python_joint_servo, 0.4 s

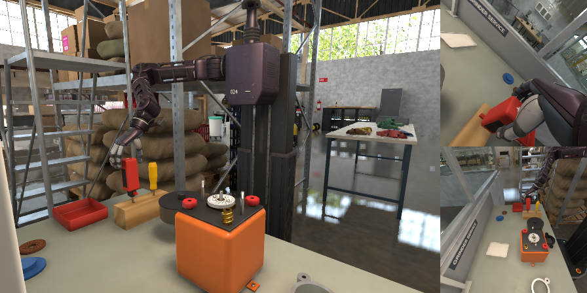R joints 87 54 -121 114 30 -52 90, 489 -197 213, 0 0 -100, 100 0 0, 63, tips 13 2 104, 18 77 106, 3 77 105, -11 77 102, -23 79 90. Torso joints 782. Base. Camera 909 504 409, -78 -60 -18, -61 79 0
arm.servo_j([1.514, 0.944, -2.109, 1.981, 0.516, -0.905, 1.564])
arm.gripper.move(0.063)
arm.move_thumb(0.013, 0.002, 0.104)
arm.move_index(0.018, 0.077, 0.106)
arm.move_middle(0.003, 0.077, 0.105)
arm.move_ring(-0.011, 0.077, 0.102)
arm.move_little(-0.023, 0.079, 0.090)
torso.move(0.782)
base.move(0.000, 0.000, 0.000)

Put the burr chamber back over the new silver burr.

arm.servo_j([1.640, 0.979, -2.114, 2.055, 0.642, -0.949, 1.494])
arm.move_index(0.017, 0.077, 0.105)
arm.move_middle(0.003, 0.078, 0.105)
